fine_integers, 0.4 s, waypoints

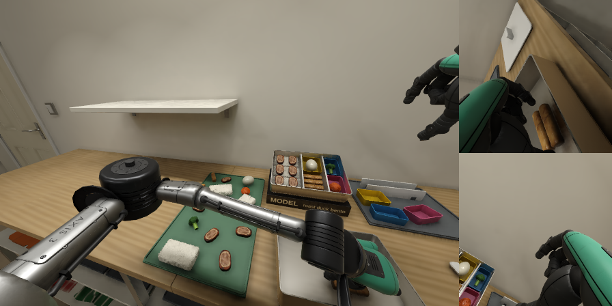R 528 -218 363, 58 0 -81, 81 -1 58, 48, tips 15 4 125, 15 90 125, 6 43 74, -10 40 66, -22 39 59. L 407 -152 39, 40 1 -92, -5 100 -1, 48, tips 15 -4 125, 15 -90 125, 6 -44 74, -10 -40 65, -22 -39 59. Base. Head 17 16. Camera 158 27 429, 87 28 -41, 28 -96 -4
52806,-21825,36347,18756,18585,6025,4786,1517,370,12456,1476,8983,12544,610,4329,7389,-969,4024,6618,-2168,3898,5942,40665,-15197,3945,-752,27283,-54,4796,1514,-378,12454,1487,-8990,12548,630,-4357,7411,-960,-4030,6548,-2168,-3886,5946,0,0,0,2916,2801

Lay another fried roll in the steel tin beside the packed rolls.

52693,-21732,36314,18707,18585,6060,4821,1516,342,12455,1479,8911,12543,612,4334,7323,-972,4030,6552,-2151,3892,5937,40665,-15197,8945,-866,27213,112,5161,1514,-77,12454,1488,-9101,12547,632,-4365,7364,-960,-4032,6602,-2151,-3879,5945,41,9,0,2916,2801
